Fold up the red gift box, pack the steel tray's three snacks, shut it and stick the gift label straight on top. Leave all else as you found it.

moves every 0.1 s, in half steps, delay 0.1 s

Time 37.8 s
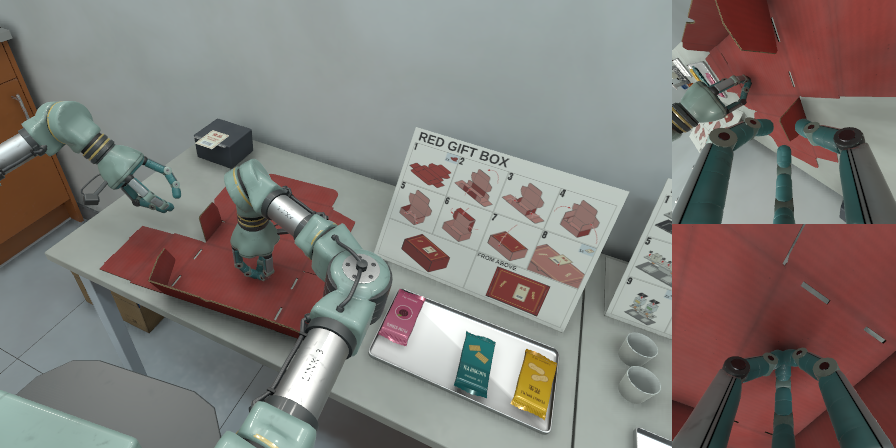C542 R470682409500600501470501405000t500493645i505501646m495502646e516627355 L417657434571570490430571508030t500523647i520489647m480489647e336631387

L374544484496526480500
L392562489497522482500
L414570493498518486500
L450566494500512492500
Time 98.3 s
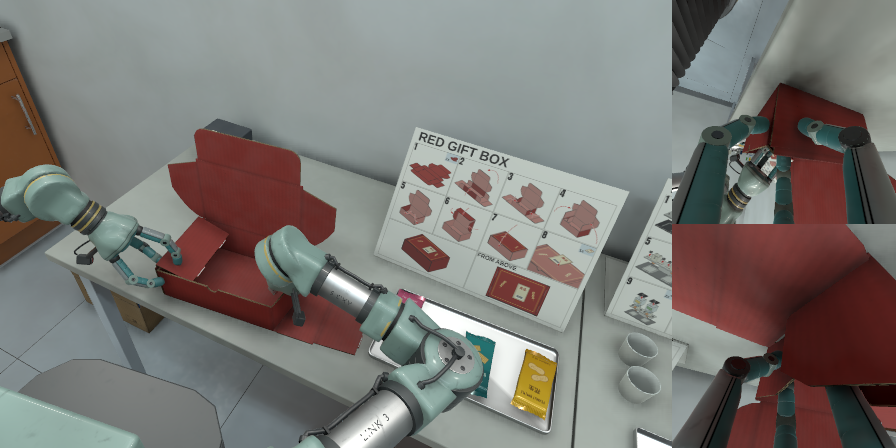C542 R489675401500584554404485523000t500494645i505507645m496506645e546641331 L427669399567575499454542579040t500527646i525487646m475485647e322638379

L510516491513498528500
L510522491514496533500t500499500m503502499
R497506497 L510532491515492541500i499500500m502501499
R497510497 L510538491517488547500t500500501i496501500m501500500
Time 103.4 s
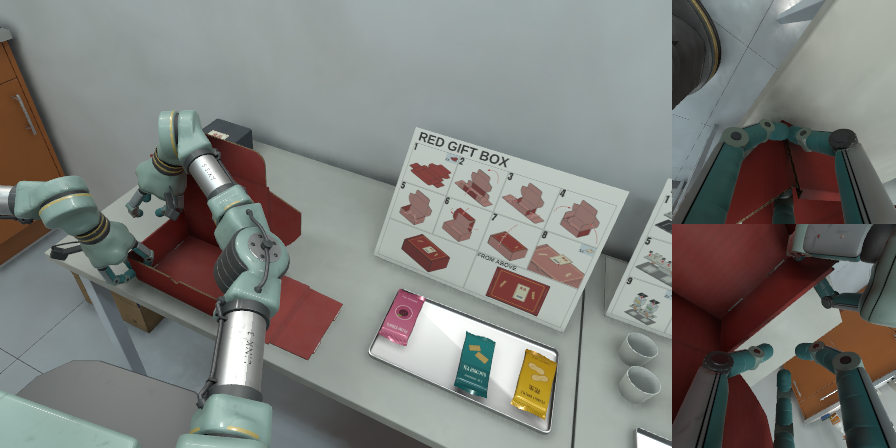C542 R412657430452586517413451503030t500477646i520512646m480512647e476626364 L408679405518596523433495574005t500512642i509503640m491495642e328623383

R516512491 Li477501486m520524477
R527512492
R533514492 Lt501479485i477500487m521526476
R532522495
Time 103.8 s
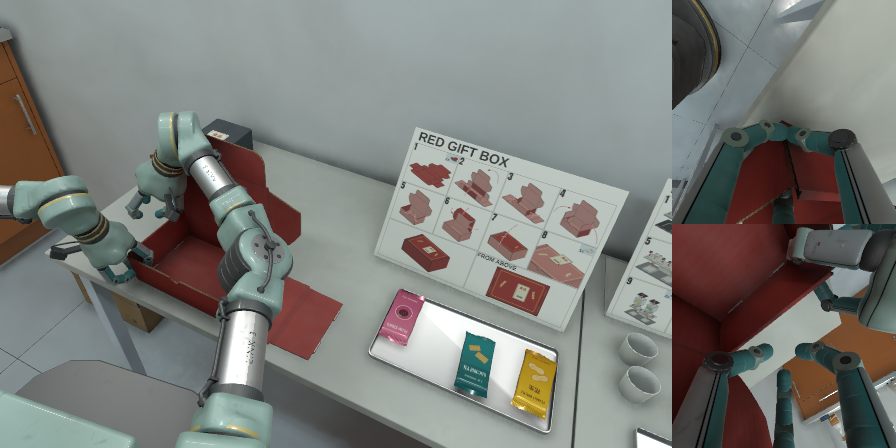C542 R412657429453587516412452502030t500477646i520512646m480512647e479627364 L408679405519595523433495574005t500510641i509502640m491494642e328623384

R524530495 Lt501478484i475508480m521524478
R514534498 L498500499499498502500
R512536498
R512536498
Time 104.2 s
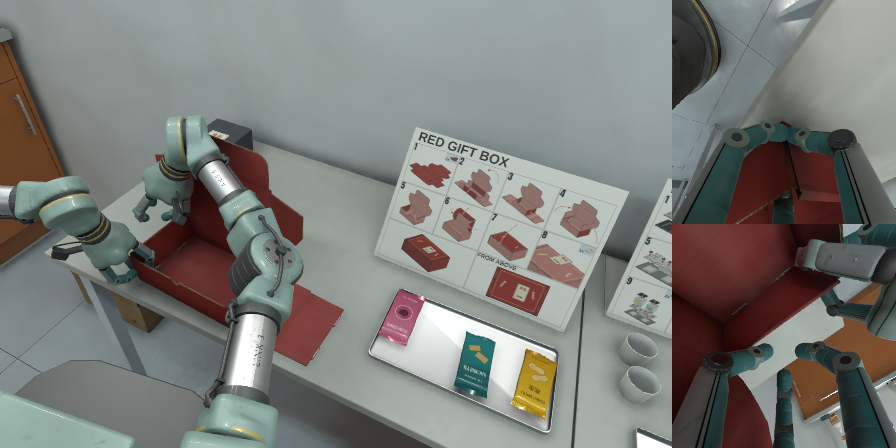C542 R415659429452586517413451502030t500477646i520512646m480512647e482629364 L409679405519595523433495574004t500510641i508502640m490494642e329623384

R511536496
R509530495t500495502 Lt501480486i476504483m521526476
R506532494t500488505
R506540492t500484507
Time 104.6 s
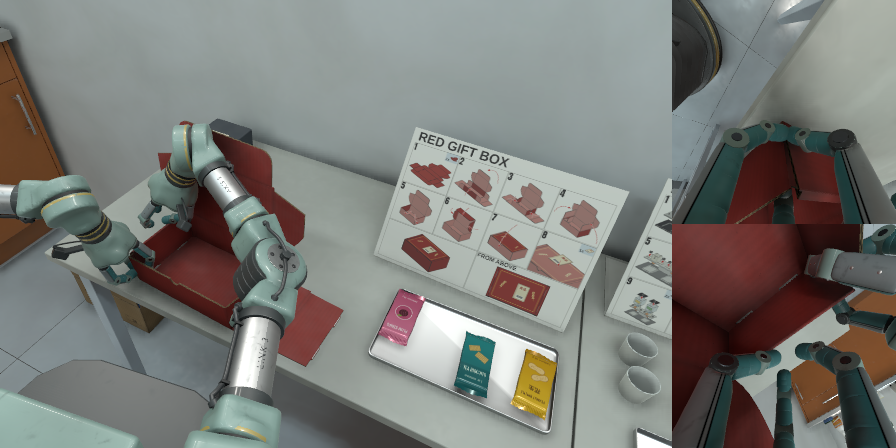C542 R417663429453587516413452503022t500489641i520512646m480512647e483632364 L409679405518596522433495574004t500510641i508503640m491494642e328623384

R506544492t500479509 Lt501479484i475507480m521525476
R504544493t500474510
Rt500469512 Lt501480486i477504483m521526475
Rt500464513
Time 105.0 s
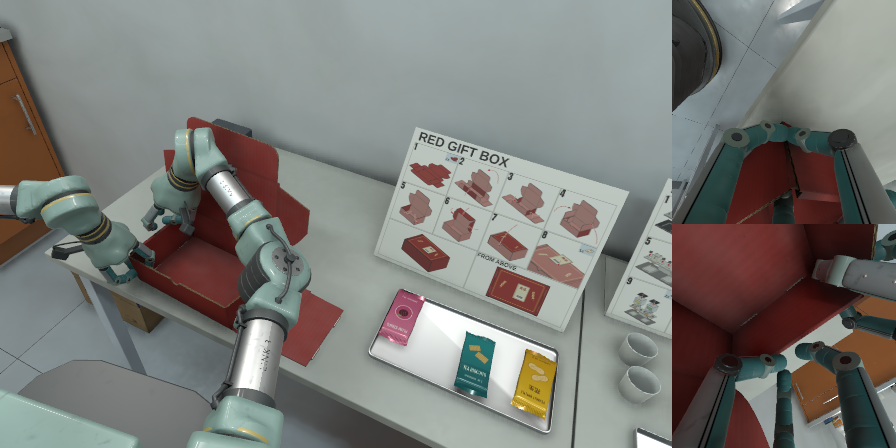C542 R418664429453587517412452502018t500495638i520512646m480512647e485633364 L409679405518596523433495574004t500510641i508502640m490494643e328623384

Rt500459514
Rt500455514
Rt500452513 Lt501481487i476504482m521527475
Rt500449512 Lt501479486i476507481m522525476
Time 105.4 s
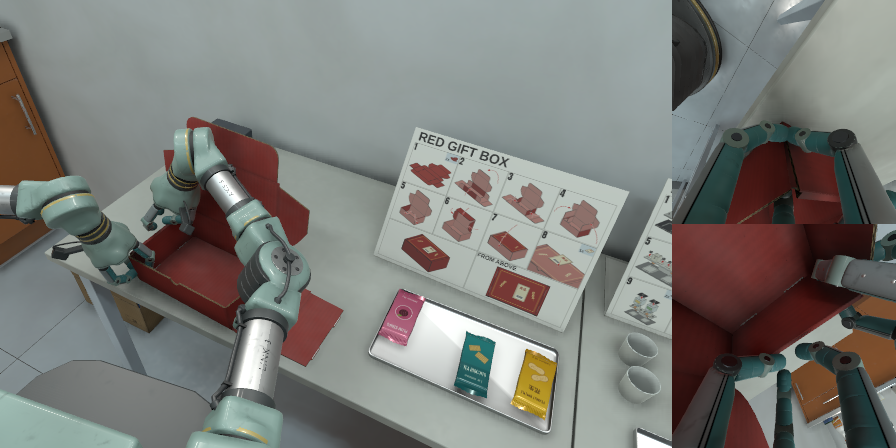C542 R418664429453587517412452502019t500493639i520512646m480512647e484633364 L409679405518596523433495574004t500510641i508502640m490493643e328623384

Rt500448511
Rt500448511
R503544495
R501536496 Lt501479486m522526475
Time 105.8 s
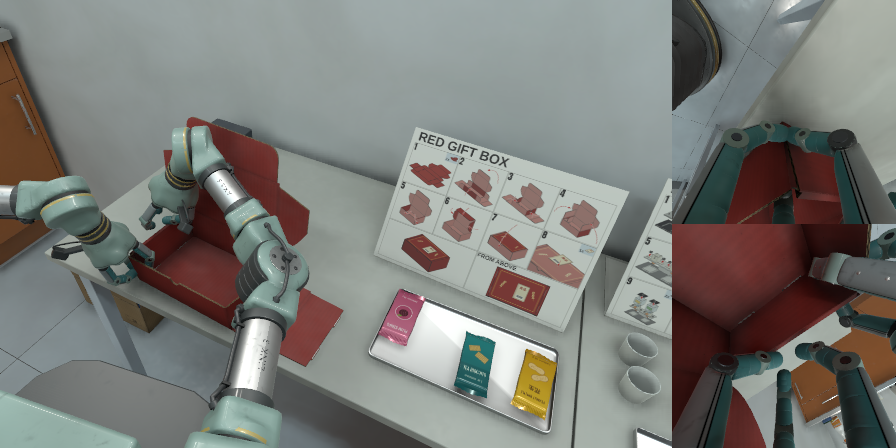C542 R417663429453587517412452501022t500490640i520512646m480512647e484632364 L409679405518596523433495574004t500510641i508502640m490493643e328623384

R498528499
R494520500
R494514502
R497510503
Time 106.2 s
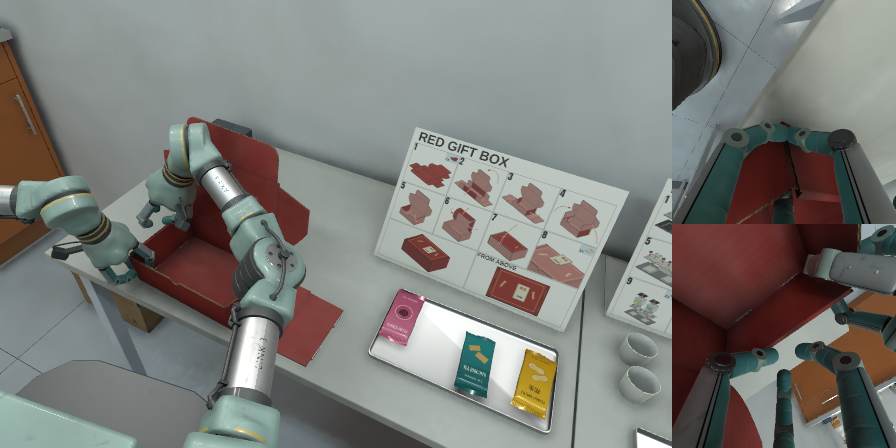C542 R416662429453587516412452502026t500483643i520512646m480512647e482631364 L409679405518596523433495574004t500510641i508502640m490493643e328623384

R503510503
R507520502
R513532502t500467503
R516542499t500469503 Lt501480486m523526474
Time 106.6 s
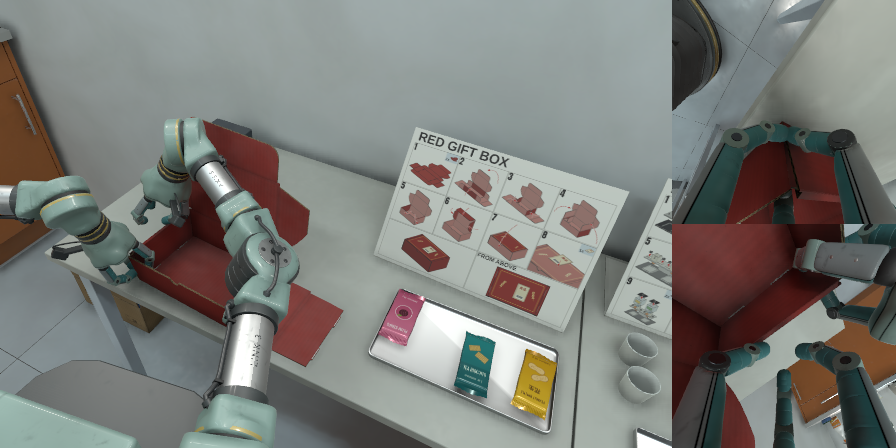C542 R414660429453587516412452502033t500473647i520512646m480512647e480629364 L409679405518596523433495574004t500510641i508502640m490493643e329623384

R520552498t500470504
R522558495t500469505
R521560494
R515558493t500462508
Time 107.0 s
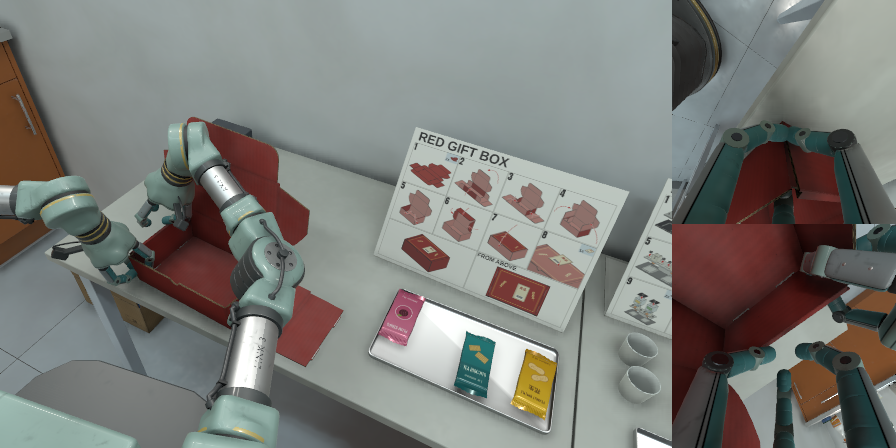C542 R416662429453587517412452502026t500483643i520512646m480512647e483631364 L409679405518596523433495574004t500510641i508502640m490494643e329623384

Rt500458509
Rt500455510
R507548496t500453510
R503538497t500452510
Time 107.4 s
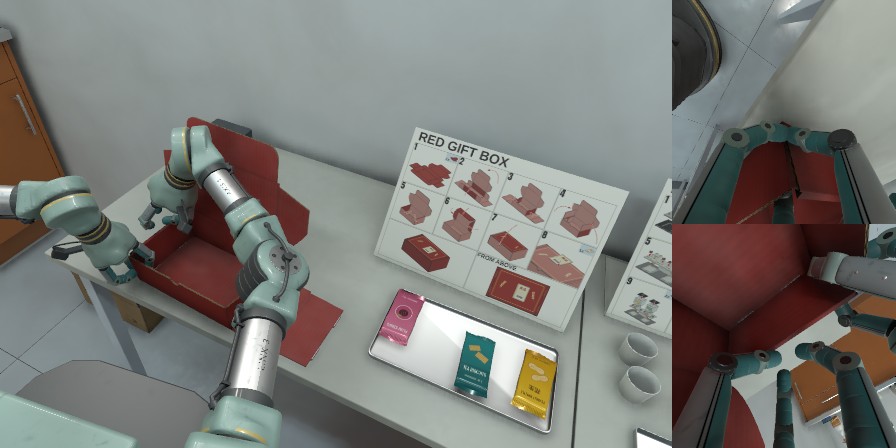C542 R417663429453587518412452501023t500488641i520512646m480512647e484632364 L409679405518596523433495574004t500510641i508502640m490493643e329623384

R499530498t500451510
R496520501 Lm523526473
R495514504
R497510503
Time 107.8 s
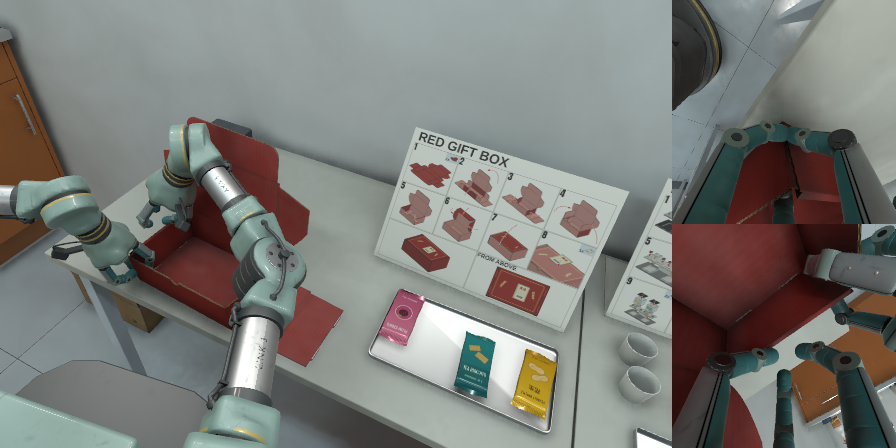C542 R416662429453587516412452502026t500483643i520512646m480512647e482631364 L409679405518596523433495574004t500510641i508502640m490494643e329623384

R503510503
R507520502
R513532502t500467503
R517542501t500469503
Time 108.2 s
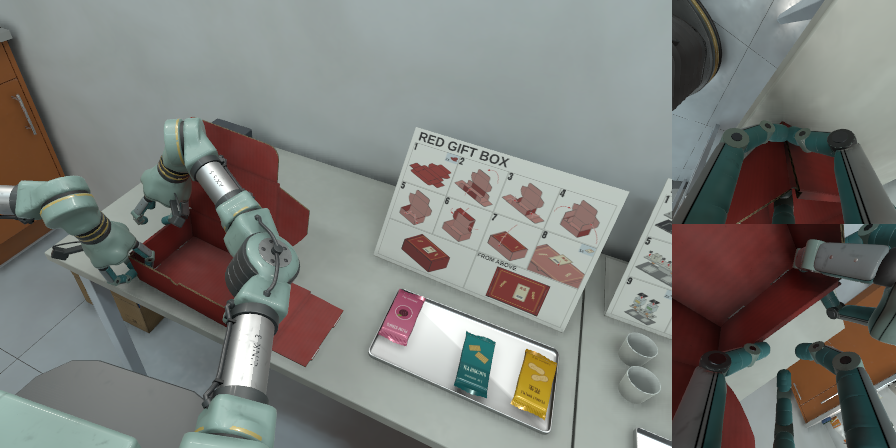C542 R414660429453587516412452502033t500473647i520512646m480512647e480629364 L409679405518596523433495574004t500510641i508502640m490493643e329623384

R520552498t500470504
R522558495t500468505 Lt501480487m523526472
R521562494t500466506
hold
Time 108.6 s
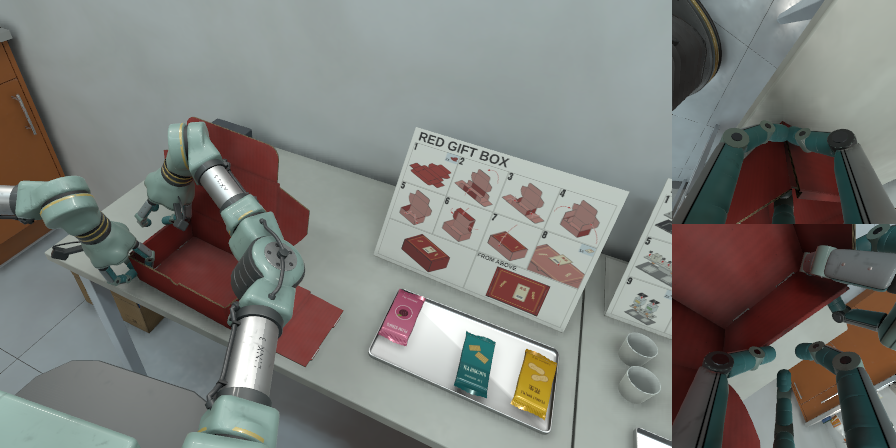C542 R416662429453587517412452502026t500483643i520512646m480512647e483631364 L409679405518596523433495574004t500510641i508503640m490494643e329623384

R511552495t500458509
Rt500454510 Lt501482488i477504484m523528471
Rt500453510 Lt501480487i476507481m524526472
Rt500452510
Rt500451510
Lt501482489i477504484m523528471
hold
Lt501480487i476507481m524526471
Lt501485490i482507486m522520477
Lt500495497i493502496m507508494
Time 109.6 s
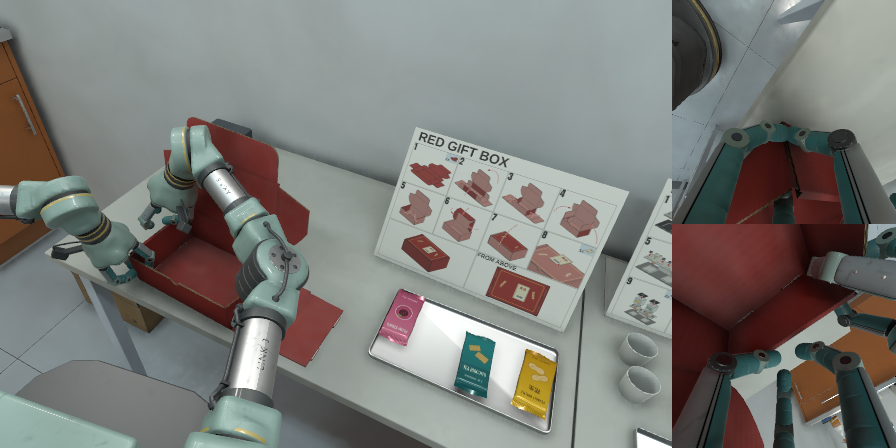C542 R417663429453587517412452501023t500488641i520512646m480512647e484632364 L409679405518596523433495574004t500510642i508503640m490494643e329623384

Lt500501500i501500500m499500500
Lt500502500i502499500m498499500
Lt500503500i503498500m498500500
Lt500504500i503498500m497500499
Lt500514503i513489504m487495502
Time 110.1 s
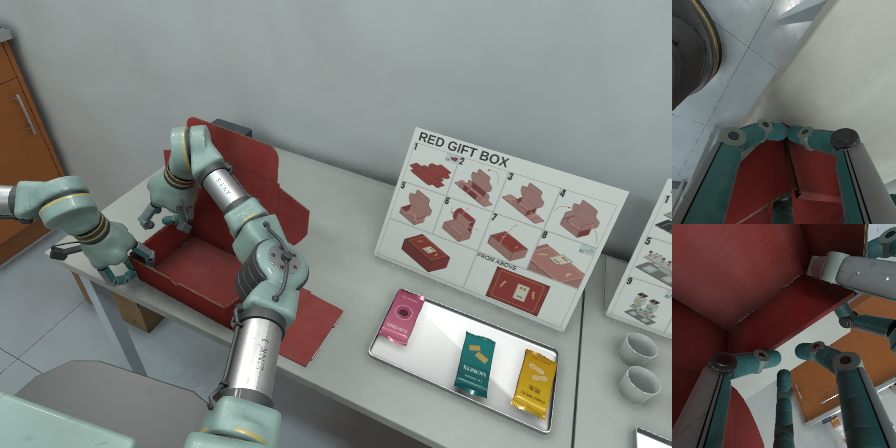C542 R417663429453587517412452501023t500488641i520512646m480512647e484632364 L408679405518596523433495574011t500514642i510501640m487490644e328623384

Lt500515504i514487506m484493503
Lt500512504i513488505m484493503
Lt500506502i508492503m494497501
Lt500503501
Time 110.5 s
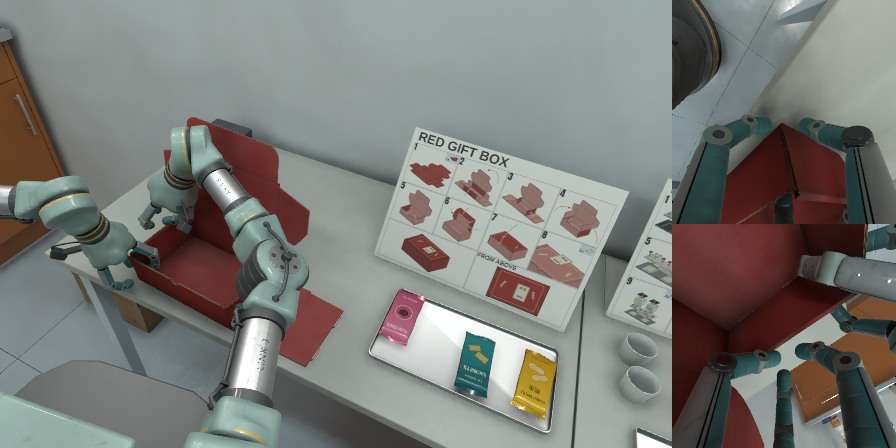C542 R417663428453587517412452501023t500488641i520512646m480512647e484632364 L408679405518596523433495574044t500529646i525488646m471484646e328623384

Lt500502500i502497500m502501500
Li501498500
L502498501t500501500m501500500
L503496503
hold
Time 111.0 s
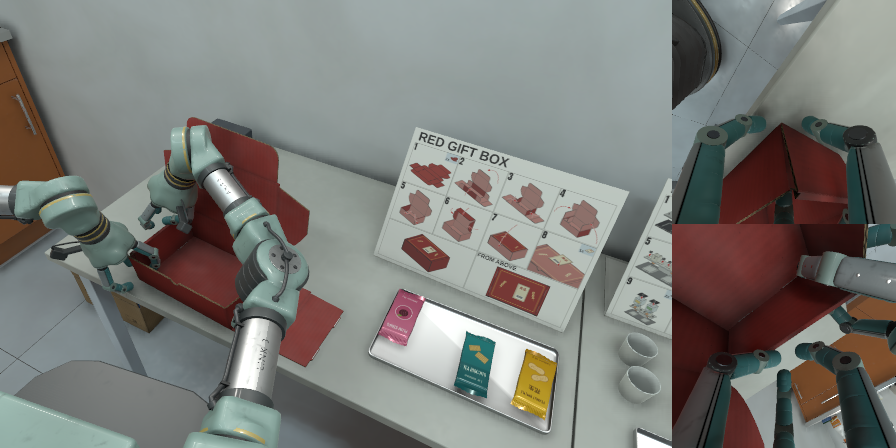C542 R417663428453587517412452501023t500488641i520512646m480512647e484632364 L408679405518596523433495574047t500532646i527484646m472484646e328623384

L505496503
L505496503
L503488503
R503540497 L500452500
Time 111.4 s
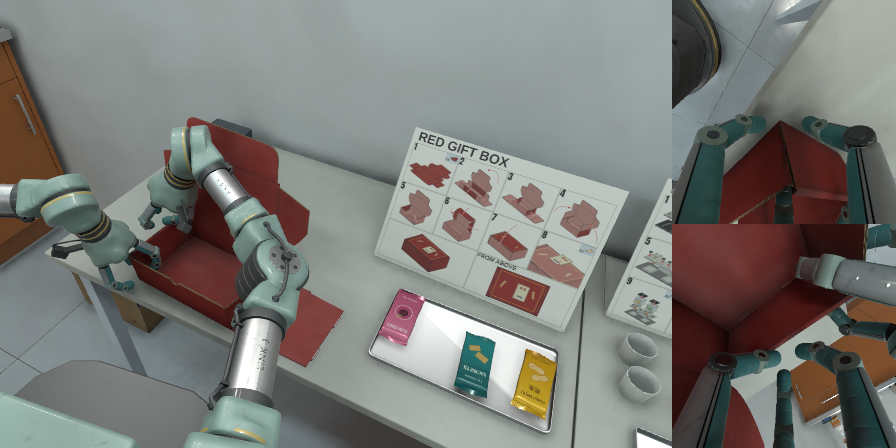C542 R417663428453587517412452501023t500488641i520512646m480512647e484632364 L409678405518596523433495574048t500532646i527484646m473484646e329623384

R500530500 L497410497
R497520503 L486382488
R495514504 L471380482
R495508506 L448400480
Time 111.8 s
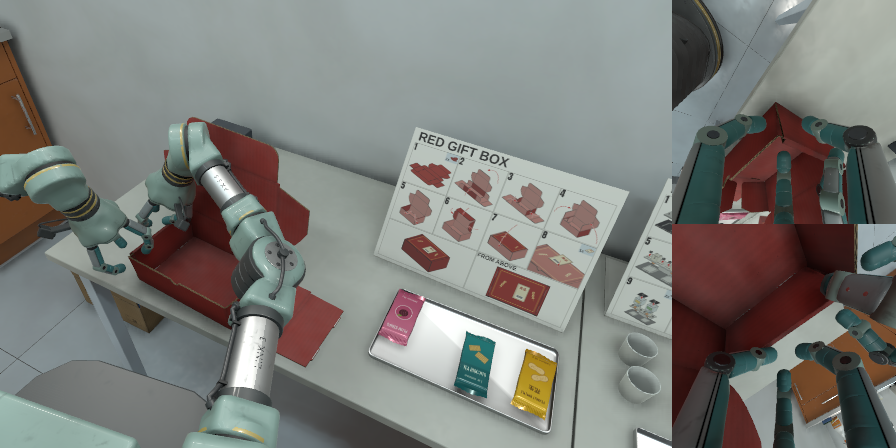C542 R416661428453587516412452502028t500481644i520512646m480512647e483630364 L407662404518596523433495574048t500532646i527484646m473484646e328615383

R500504506 L437426484
R502500508t500464504 L451458490
R502496508t500475501 L478482496
R496476501t500518499
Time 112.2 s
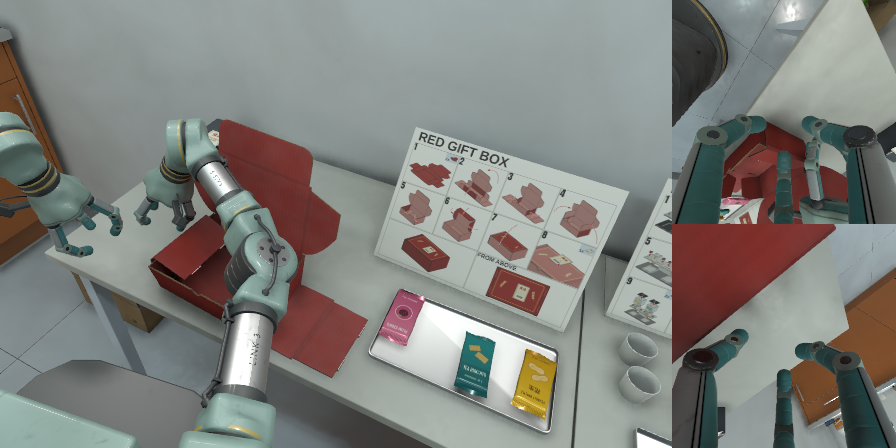C542 R415661430453587515412452504053t500442651i520512646m480512647e480629364 L397650402518596523433495574048t500532646i527484646m473484646e320609376

R497472497t500532497
R496470495t500529496
R503464491t500516496 Lt500496500i497502500m503502500
R525442467e536488495 Lt500495500i496502500m504502500
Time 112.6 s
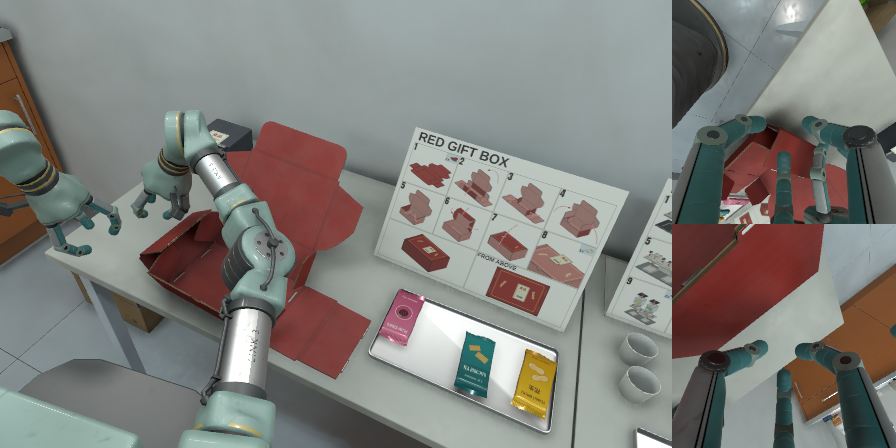C542 R414657430453587515413452503033t500473648i520512646m480512647e479626364 L397650402518596523433495574047t500532646i527484646m473484646e319608376

R557426439501502502500 Lt500495500i496502500m504502500
R589440421502506508500 Lt500495500i496502500m504502500
R610468416502512512500 Lt500495500i496502500m504502500
R623492416501516516500 Lt500495500i496502500m504502500
